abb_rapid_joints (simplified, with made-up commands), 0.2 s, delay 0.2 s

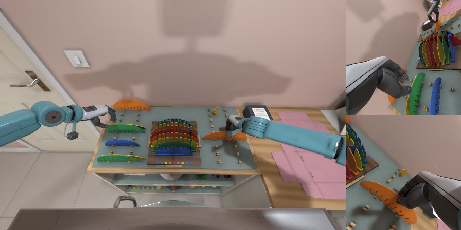R joints 49 53 -84 95 21 -46 72, 473 -285 116, 0 0 -100, 100 -1 0, 0, tips 15 39 124, 21 52 125, 4 53 125. L joints 44 68 -67 103 77 -29 -12, 455 283 215, 10 -9 -99, -75 65 -14, 20, tips 15 -29 124, 22 -65 126, 4 -64 125. Torso joints 476. Base. Head 0 52. Camera 100 0 726, 61 0 -79, 0 -100 0
T_ROB_R: MoveAbsJ [49.3,53.1,-84.1,95.4,21.4,-45.5,71.7], v10, fine, tool0;
T_ROB_R: g_MoveTo 0.0;
T_ROB_R: Set_thumb [15.1,38.6,124.3];
T_ROB_R: Set_index [21.1,52.5,125.3];
T_ROB_R: Set_middle [4.4,52.8,125.3];
T_ROB_L: MoveAbsJ [44.5,67.7,-66.6,103.1,77.2,-29.0,-11.9], v10, fine, tool0;
T_ROB_L: g_MoveTo 20.5;
T_ROB_L: Set_thumb [15.1,-28.9,124.3];
T_ROB_L: Set_index [21.5,-64.7,125.8];
T_ROB_L: Set_middle [4.4,-64.1,125.4];
Set_torso [476.0];
Set_base [0.0,0.0,0.0];
Set_head [0.0,52.0];

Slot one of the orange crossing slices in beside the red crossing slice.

T_ROB_R: MoveAbsJ [49.8,53.7,-84.0,96.5,22.0,-46.2,71.4], v30, fine, tool0;
T_ROB_R: Set_thumb [16.0,49.2,120.5];
T_ROB_R: Set_index [20.2,45.9,122.5];
T_ROB_R: Set_middle [4.4,49.3,123.8];
T_ROB_L: Set_thumb [15.3,-29.0,124.3];
T_ROB_L: Set_index [21.6,-64.6,125.8];
T_ROB_L: Set_middle [4.4,-64.5,125.3];
Set_head [-0.2,52.0];
